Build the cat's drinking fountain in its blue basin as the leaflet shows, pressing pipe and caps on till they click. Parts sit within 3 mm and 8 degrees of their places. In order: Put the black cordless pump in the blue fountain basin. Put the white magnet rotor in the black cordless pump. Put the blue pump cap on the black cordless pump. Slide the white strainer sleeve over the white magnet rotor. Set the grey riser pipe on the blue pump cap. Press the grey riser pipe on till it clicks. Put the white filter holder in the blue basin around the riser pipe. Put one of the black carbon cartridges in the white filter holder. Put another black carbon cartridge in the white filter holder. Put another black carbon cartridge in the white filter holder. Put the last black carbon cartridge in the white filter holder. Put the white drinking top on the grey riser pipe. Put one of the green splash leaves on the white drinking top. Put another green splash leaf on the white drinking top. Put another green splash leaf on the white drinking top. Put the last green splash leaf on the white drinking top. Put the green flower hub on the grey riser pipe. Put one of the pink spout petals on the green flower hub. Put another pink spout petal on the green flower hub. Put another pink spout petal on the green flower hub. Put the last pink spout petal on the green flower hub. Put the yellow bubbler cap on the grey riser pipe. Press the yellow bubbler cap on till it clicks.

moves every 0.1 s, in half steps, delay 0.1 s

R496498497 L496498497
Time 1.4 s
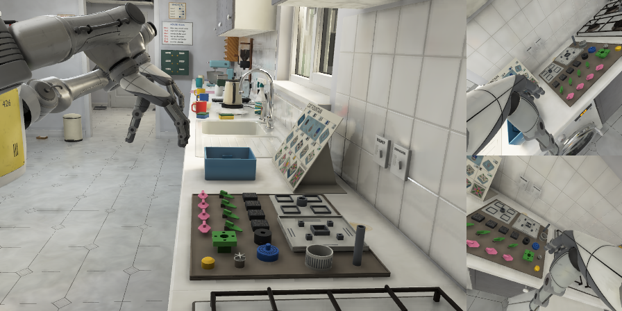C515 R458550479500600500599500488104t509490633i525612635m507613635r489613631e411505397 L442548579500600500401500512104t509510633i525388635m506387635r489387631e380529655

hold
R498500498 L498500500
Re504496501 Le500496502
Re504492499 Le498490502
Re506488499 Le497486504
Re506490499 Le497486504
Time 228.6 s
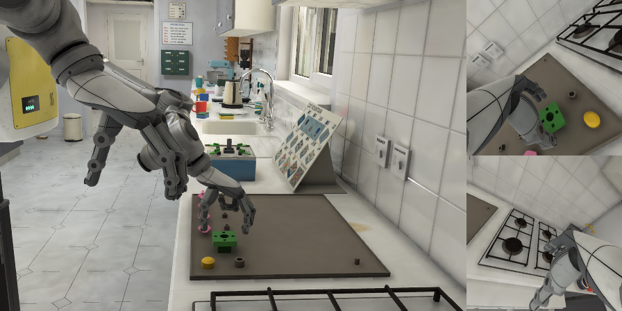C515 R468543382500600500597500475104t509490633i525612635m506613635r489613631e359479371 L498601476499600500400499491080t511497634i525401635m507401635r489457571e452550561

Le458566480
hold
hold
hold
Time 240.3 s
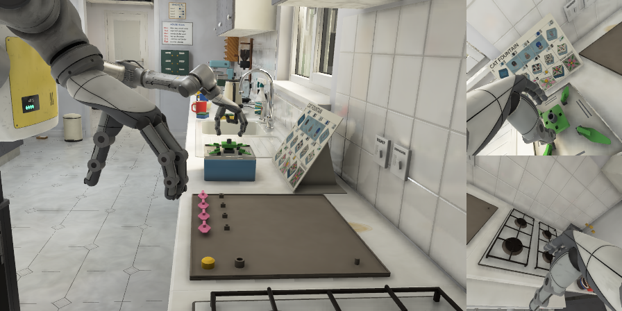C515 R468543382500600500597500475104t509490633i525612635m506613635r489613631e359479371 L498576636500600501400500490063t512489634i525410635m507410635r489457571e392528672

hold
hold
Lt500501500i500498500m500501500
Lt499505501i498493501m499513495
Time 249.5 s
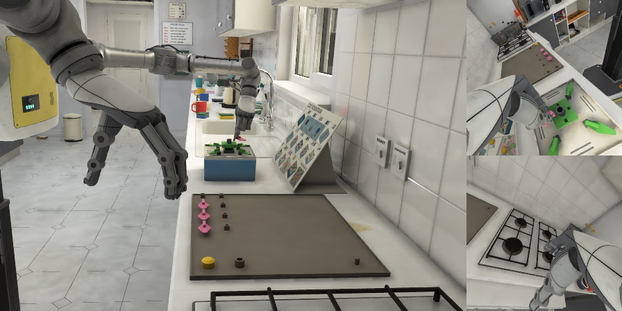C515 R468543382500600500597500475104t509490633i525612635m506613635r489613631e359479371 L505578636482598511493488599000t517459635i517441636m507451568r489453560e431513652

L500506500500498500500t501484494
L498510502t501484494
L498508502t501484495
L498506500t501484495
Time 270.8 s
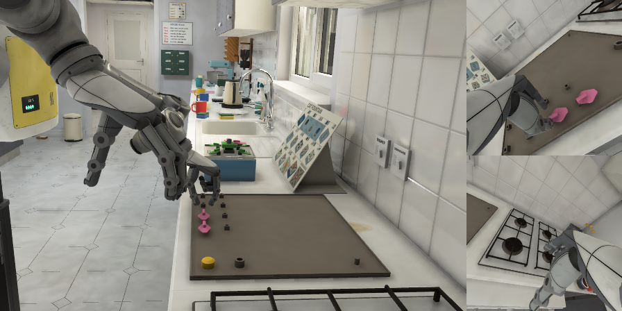C515 R468543382500600500597500475104t509490633i525612635m506613635r489613631e359479371 L482603523500600500400500491011t515469634i516430636m507453580r489457571e447555609

L498520502t500496501i500506500
L497524504t501495500i501506500
L497520504t501494500i501506500
L498514502t501494500i501506500
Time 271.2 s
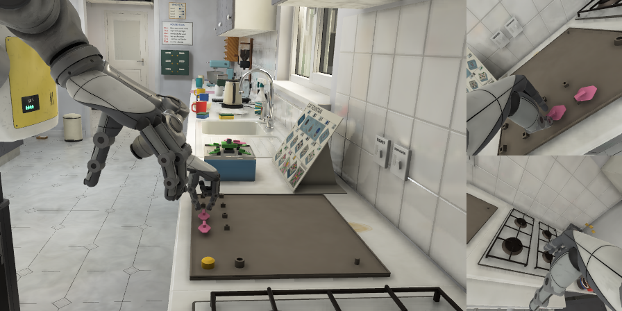C515 R468543382500600500597500475104t509490633i525612635m506613635r489613631e359479371 L482608523500600501400500491002t516464635i517437636m507453580r489457571e446557609

L498510502t501495500i500506500
Lt501494500i500505500
Lt501494498i501506498
Lt501489496i502512495m500500497r500500497
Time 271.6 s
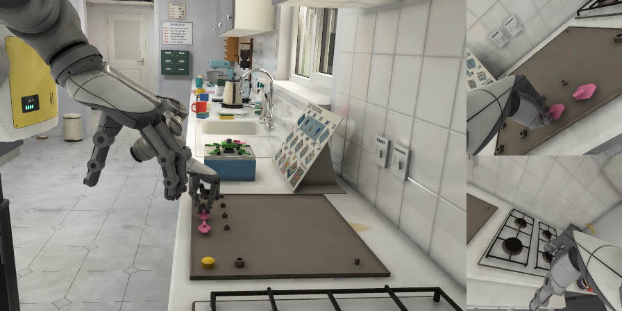C515 R468543382500600500597500475104t509490633i525612635m506613635r489613631e359479371 L482609523500600500400500491000t517460635i517440637m507453580r489457571e445557609

Lt501484494i503516493
Lt501485494m500500496r500500497
L498500502t501484494i503517493m500500497r500500497
Lt501484495i503517494m500500497r500500497
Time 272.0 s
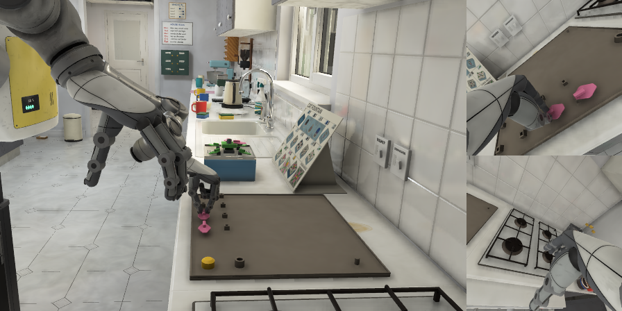C515 R468543382500600500597500475104t509490633i525612635m506613635r489613631e359479371 L482609523500600501400500491000t517460634i517441636m507453575r489457567e445558609

Lt501484495m500500497r500500497
Lt501484495m500500497r500499497
Lt501484494m500500497r500499497
Lt501484494m500500497r500499497
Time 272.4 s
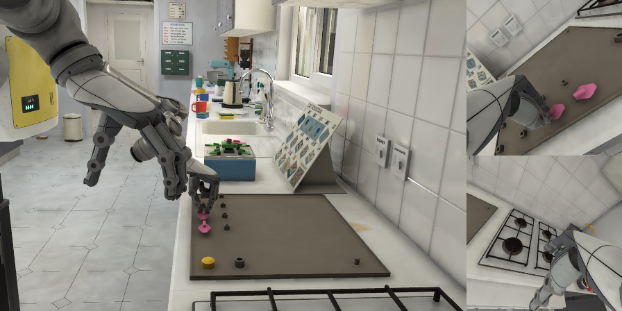C515 R468543382500600500597500475104t509490633i525612635m506613635r489613631e359479371 L482609523500600501400500491000t517460635i518441636m507453572r489456563e445558609

L498494502t501484494m500500497r500499498
L498488502t501484494m500499497
L498478500t501485495i502517493r500498499
L498468502t501485495m500499499
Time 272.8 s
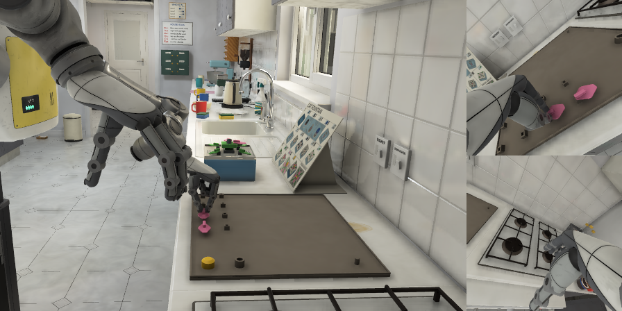C515 R468543382500600500597500475104t509490633i525612635m506613635r489613631e359479371 L483607523500600500400500491000t517459634i518441636m507452568r489454561e446557609

L499456510500502500500t501484494e513474508
L499446522500508502500t501484495e513462524
L504442557502524502500t501484495e500444569
L505444592506540503500t501484495e482428613
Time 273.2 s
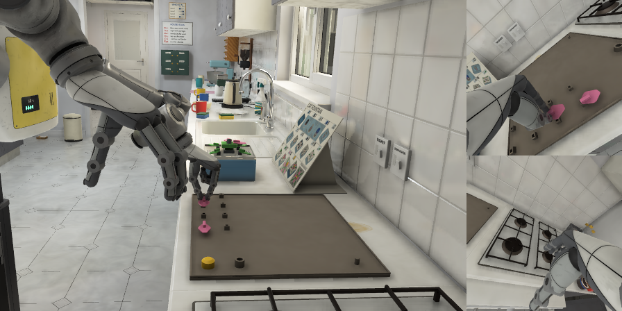C515 R468543382500600500597500475104t509490633i525612635m506613635r489613631e359479371 L483597528499600501400499499000t517460635i517441636m507451568r489453560e447549616

L507448618506550503500t501484494e462412636
L508456628505552505500t501484494
L507464632505552505500t501484494
L507468632506554503500t501484495
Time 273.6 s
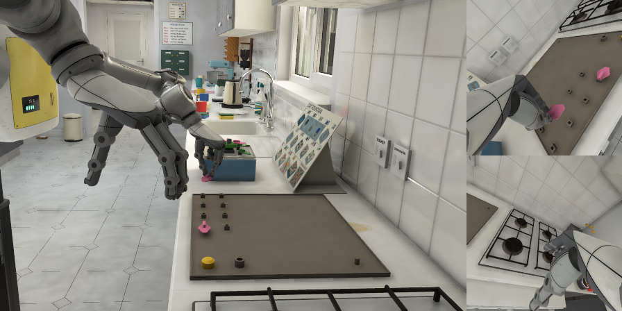C515 R468542383500600500597500475104t509490633i525612635m506613635r489613631e359479371 L485588554499600507406496535000t517460634i517441636m507451568r489453560e435530645

L507472632506554501500t501484495
L507472632506552501500t501484495e416394579
Re504502499 L509472633506552501500t501484494e423392560
L511470635506554499500t501484494
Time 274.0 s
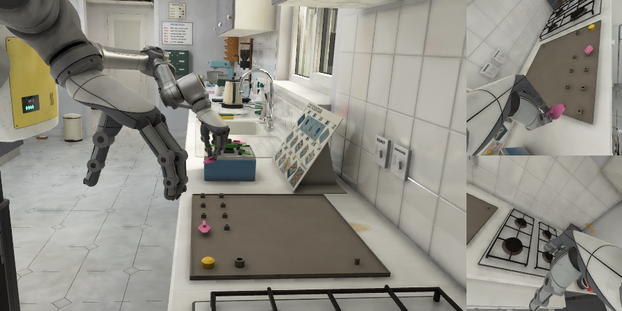C515 R468543382500600500597500475104t509490633i525612635m506613635r489613631e359479371 L486582581502599512427493568000t517460635i517441636m507451568r489453560e417509663

L509472635506552499500t501484494
L508472637506552499500t501484495
L509474635507552497500t501484495
L507476632507552497500t501484495
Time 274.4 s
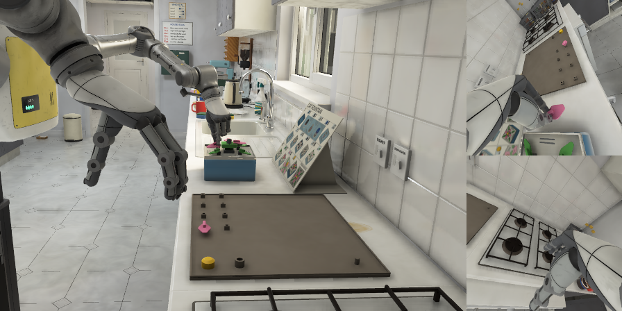C515 R468543382500600500597500475104t509490633i525612635m506613635r489613631e359480371 L488577610509598515459490591000t517460635i517441636m507451568r489453560e405494668

L506486626504550499500t501484495
L505494616504546499500t501484494
L504512581502530498500t501484494
L501524547502512500500t501484494
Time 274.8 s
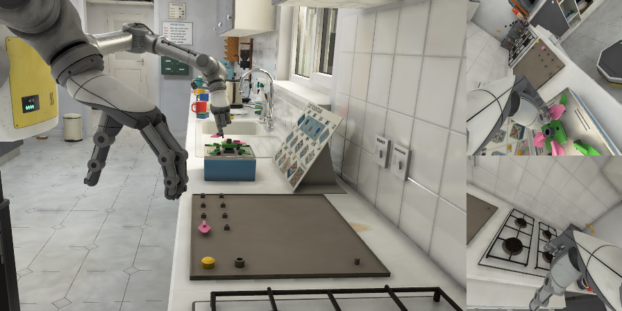C515 R468543383500600500597500475104t509490633i525612635m506613635r489613631e359480371 L490576632516598513488489599000t517460635i517441636m507451568r489453560e402494669

L499520520t501484495
Lt501484495
Lt501484495
Lt501484495
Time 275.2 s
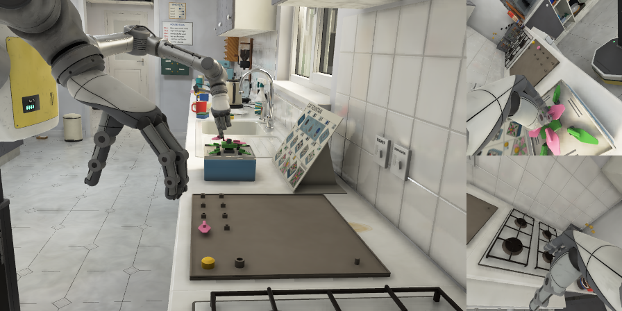C515 R468543382500600500597500475104t509490633i525612635m506613635r489613631e359479371 L490578635516598514489488599000t517460635i517441636m507451568r489453560e403495669

Lt501484494
Lt501484494
Lt501484494
L496500499t501484495
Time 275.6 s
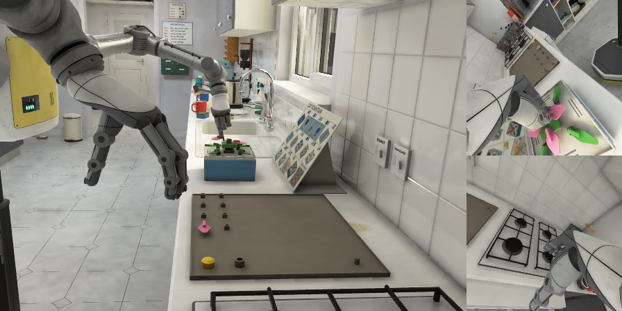C515 R468543382500600500597500475104t509490633i525612635m506613635r489613631e359480371 L490578635516598514489488599000t517460634i517441636m507451568r489453560e403495669

Lt501484495
Lt500484495
L498498500t501484495
Lt500484494
L498500500498500498500t500484494
L498506500496498497500t500484494
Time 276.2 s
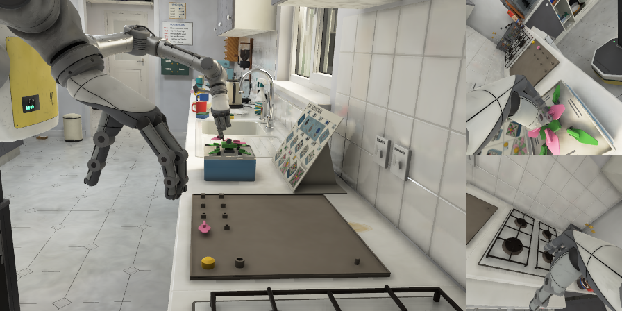C515 R468543382500600500597500475104t509490633i525612635m506613635r489613631e359479371 L490579635516598514489488599000t517460635i517441636m507451568r489453560e403495669

L498510500496496497500t500484495
L498510500t500484495
L498506500t500484495
L498504500t500484495
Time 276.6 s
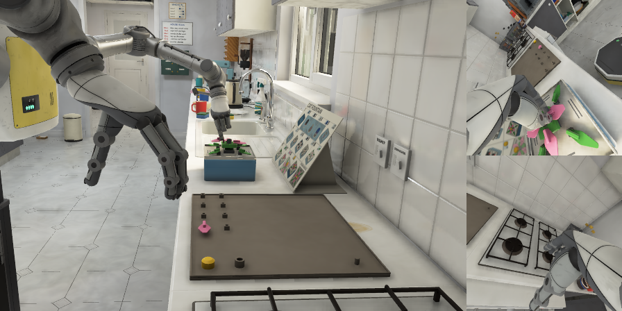C515 R468543382500600500597500475104t509490633i525612635m506613635r489613631e359479371 L490581635517598512487490599000t517460635i517442636m507451568r489453560e403496669

L494504499t500484494
L490504497t500484494
L494500497495500505500t500484494
L502498502488500516500t500484495
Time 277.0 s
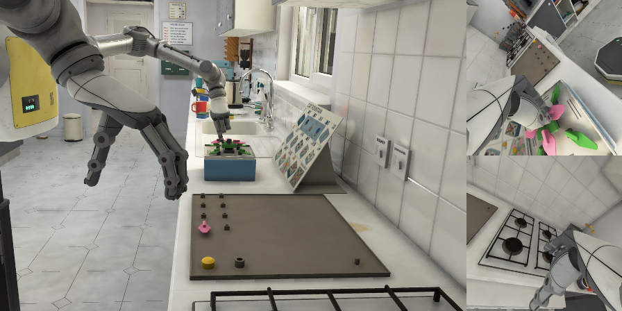C515 R468543382500600500597500475104t509490633i525612635m506613635r489613631e359480371 L489581634517598512487490599000t517460635i517442636m507451568r489453560e403496669

L507498507483500522500t500484495e543520484
L511498510481500521500t500484495
L507498507486500516500t500484495
L502498502t500484494
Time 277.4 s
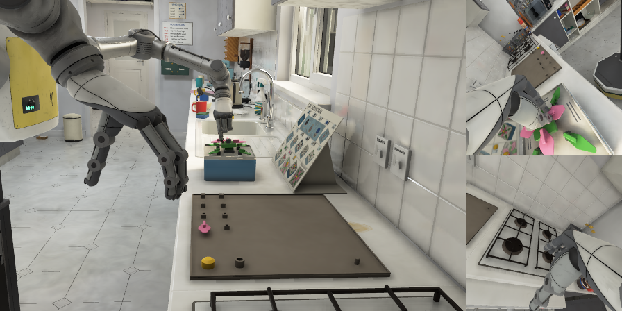C515 R468543382500600500597500475104t509490633i525612635m506613635r489613631e359480371 L491581635503600499488501599000t517460635i517442636m507451568r489453560e410500666

Lt500484494
Lt500484494
Lt500484495
Lt500484495
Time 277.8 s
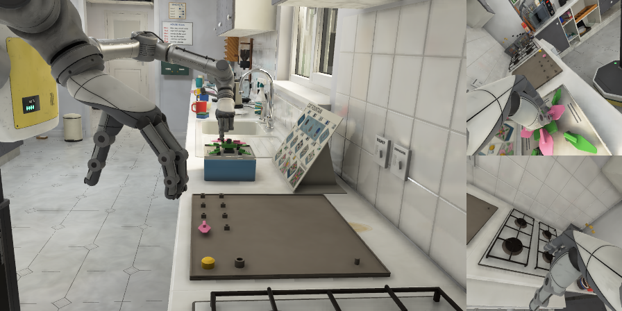C515 R468542382500600500597500475104t509490633i525612635m506613635r489613631e359480371 L491581635501600498488502599000t517460634i517442636m507451568r489453560e410501666

L500500500500500502500t500484495
L500504500501500506500t500484495
L502508500500500512500t500484494
L500508500t500484494
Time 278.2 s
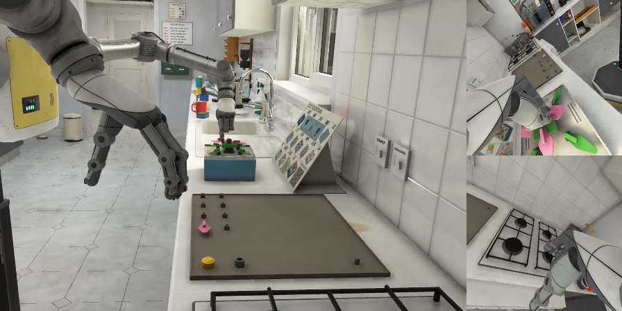C515 R468543382500600500597500475104t509490633i525612635m506613635r489613631e359480371 L491582635498600499488501599000t517460635i517442636m507451568r489453560e413502665

L500506500t500484494
Lt500484495
Lt500484495
Lt500484495
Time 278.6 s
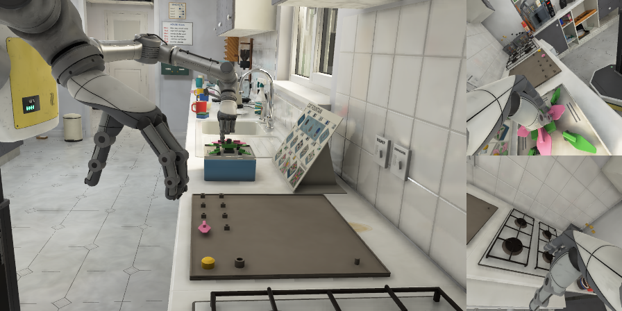C515 R468543382500600500597500475104t509490633i525612635m506613635r489613631e359480371 L491583635495600498488501599000t517460635i518442636m507451568r489453560e414503664

Lt500484495
Lt500488496i502512496
Lt500496499i501504499
Lt500501500i500499500
hold
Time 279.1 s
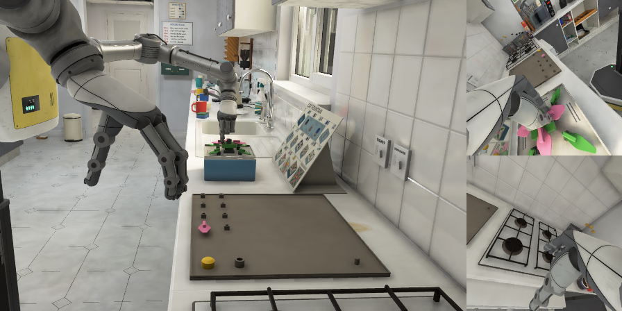C515 R468543382500600500597500475104t509490633i525612635m506613635r489613631e359480371 L491583635495600498488501599000t517461635i518441636m507451568r489453560e414503664

Lt500501500i500499500
hold
Lt499503500i499497500
Lt499507499i499492499m500501503r500501503
Lt498510499i498487499m500502505r500501506
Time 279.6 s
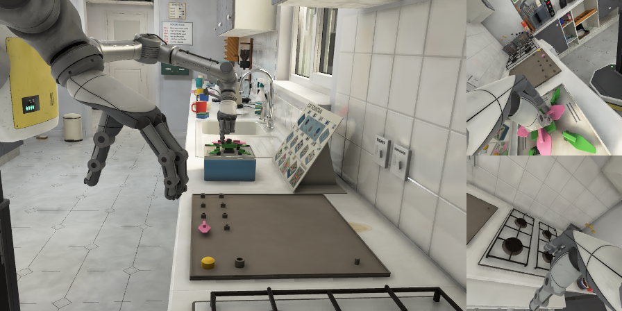C515 R468543382500600500597500475104t509490633i525612635m506613635r489613631e359480371 L491583635495600498488501599002t516464635i517439636m507451568r489453560e414503664

Lt499506499i499491499m500501507r500501506
Lt500501500i500497500r500501506
Lr500502505
Lm500500502
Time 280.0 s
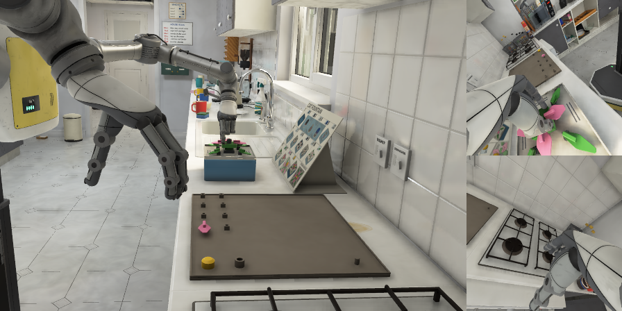C515 R468543382500600500597500475104t509490633i525612635m506613635r489613631e359480371 L491583635495600498488501599013t515470634i517428635m507453575r489455569e414503664

Lt500499500m500500502
Lm500500502r500500501
Lm500500502
Lm500500502
L496496499m500500502
Lm500500502
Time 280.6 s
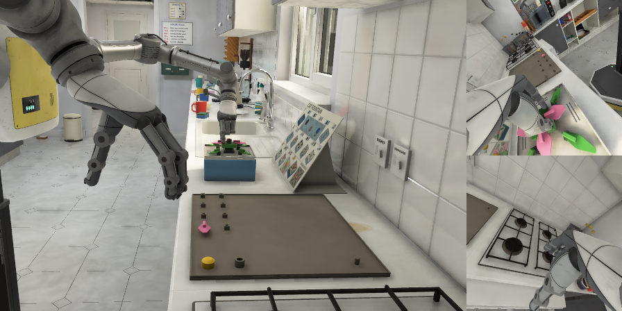C515 R468543382500600500597500475104t509490633i525612635m506613635r489613631e359480371 L491583635495600498488501599012t515469634i517429635m507453579r489456571e414503665

L498496500
L498492500
L498472498
L497454490500498500500
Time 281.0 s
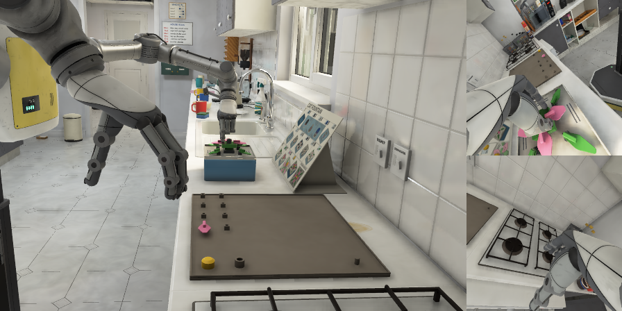C515 R468543382500600500597500475104t509490633i525612635m506613635r489613631e359480371 L491581635495600498488501599012t515469634i517429635m507454580r489456571e413502665

L495454453500486500500
L491468412500472500500
L488488385500462500500e485474504
L490504377500458498500e498476498
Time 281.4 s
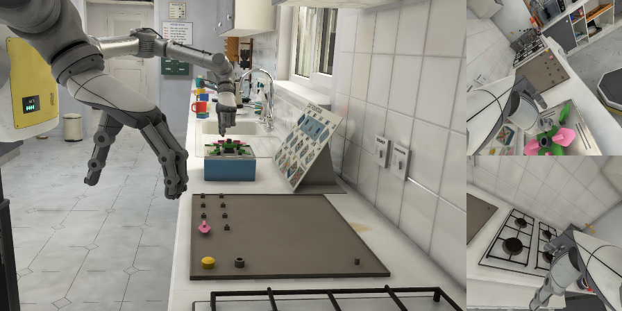C515 R468542382500600500597500475104t509490633i525612635m506613635r489613631e359480371 L490574619495600498470500596012t515469634i517429635m507454580r489456571e409496666

L492516376500456498500
L492522376501456496500
L490524377499460496500
L487522379499462496500
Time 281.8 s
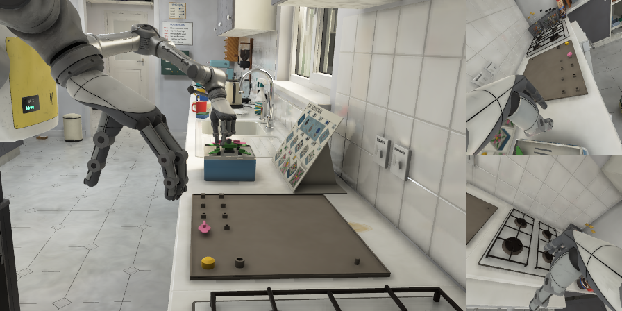C515 R468543382500600500597500475104t509490633i525612635m506613635r489613631e359480371 L489579593496600499442498582012t515469634i517429635m507454580r489456571e413495664

L486522377499462496500
L486524373499458496500
L488526373499456496500
L492526374499456496500
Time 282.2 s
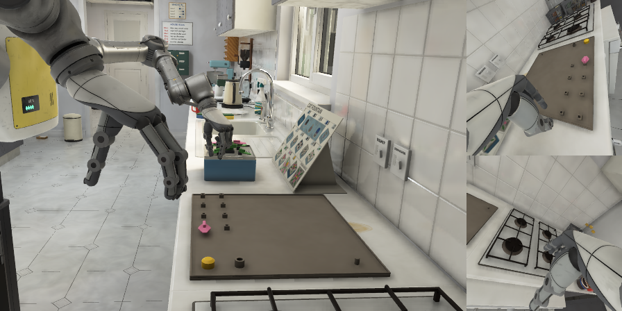C515 R468543382500600500597500475104t509490633i525612635m506613635r489613631e359480371 L487584567498600499421499561012t515469634i517429635m507454580r489456571e425510658

L492526372501458496500
L490526371500458498500
L490526371502456498500e587586373
L490526373502456498500e579574358
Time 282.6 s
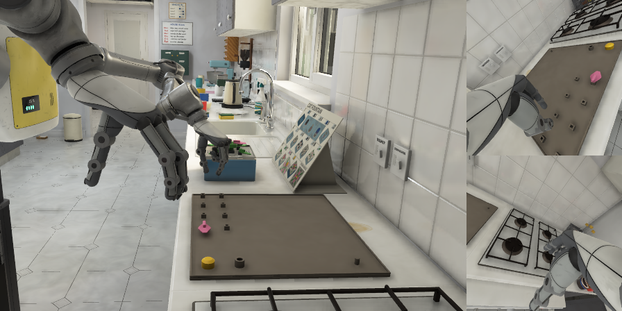C515 R468543382500600500597500475104t509490633i525612635m506613635r489613631e359480371 L486589540499600498406499533012t515469634i517429635m507454580r489456571e443530636

L490528373502458498500e567568346
L490530375503458496500e552564338
L489534383504458499500e535560339
L491538396502462498500e517554353
